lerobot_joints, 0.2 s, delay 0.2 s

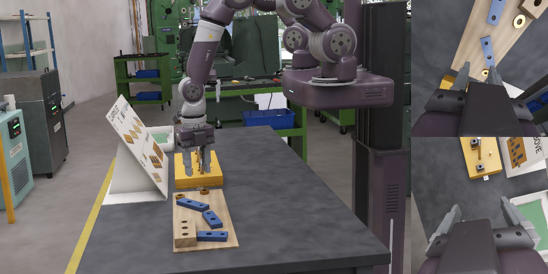R joints 37 27 40 77 31 55 -149, 411 -337 203, 7 48 -87, 100 -3 6, 94. L joints 8 41 29 89 0 22 102, 453 242 108, -1 0 -100, 94 34 -1, 44. Torso joints 823. Base. Camera 445 1486 506, -2 -97 -24, -100 3 -6
{"right_j1.pos": 37.5, "right_j2.pos": 27.1, "right_j3.pos": 39.9, "right_j4.pos": 77.1, "right_j5.pos": 31.3, "right_j6.pos": 55.2, "right_j7.pos": -148.9, "right_grip.pos": 100, "left_j1.pos": 7.9, "left_j2.pos": 40.6, "left_j3.pos": 28.7, "left_j4.pos": 89.0, "left_j5.pos": 0.4, "left_j6.pos": 22.0, "left_j7.pos": 101.7, "left_grip.pos": 47, "t1.pos": 823.1, "forward.pos": 0.0, "left.pos": 0.0, "turn_left.pos": 0.0}

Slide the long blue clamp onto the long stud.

{"right_j1.pos": 37.5, "right_j2.pos": 27.1, "right_j3.pos": 39.9, "right_j4.pos": 77.1, "right_j5.pos": 31.2, "right_j6.pos": 55.2, "right_j7.pos": -148.9, "right_grip.pos": 100, "left_j1.pos": 11.5, "left_j2.pos": 43.3, "left_j3.pos": 28.4, "left_j4.pos": 86.5, "left_j5.pos": 0.3, "left_j6.pos": 22.1, "left_j7.pos": 116.0, "left_grip.pos": 47, "t1.pos": 823.0, "forward.pos": -0.2, "left.pos": 0.0, "turn_left.pos": 0.0}
